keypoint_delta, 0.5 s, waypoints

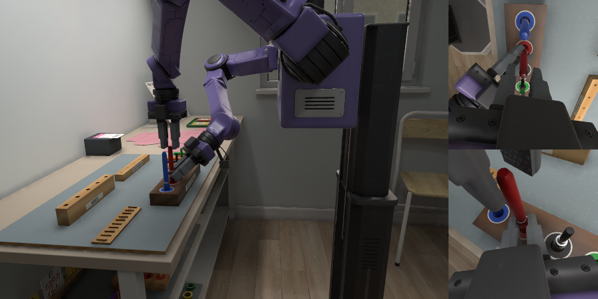R -150 316 888, -70 58 -42, -51 0 86, 14. L -157 223 883, 1 100 0, -96 1 29, 24. Base. Camera 1183, -1 26 96, 100 3 0

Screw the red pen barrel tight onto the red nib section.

R500500500494500512507500489 L500516500 B500500500
